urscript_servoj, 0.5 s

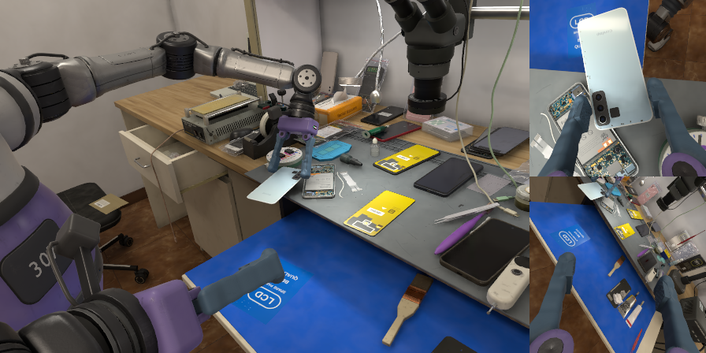R joints 29 28 -12 119 -100 78 -53, 473 -114 200, 30 86 -41, 90 -11 43, 100. L joints 89 61 -107 68 129 -87 64, 480 419 41, -25 -52 -82, -90 44 -1, 72. Torso joints 140. Camera 585 -378 455, -18 87 -47, 98 13 -13
servoj([0.5016, 0.4928, -0.2077, 2.0853, -1.7428, 1.3532, -0.9331]) # right
rq_move(0) # right
servoj([1.5481, 1.0712, -1.8676, 1.1944, 2.2544, -1.5123, 1.1152]) # left
rq_move(70) # left
set_torso([0.140])

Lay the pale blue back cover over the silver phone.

servoj([1.4988, 1.0511, -1.8183, 1.0123, 2.3282, -1.3808, 1.3221]) # left
rq_move(83) # left
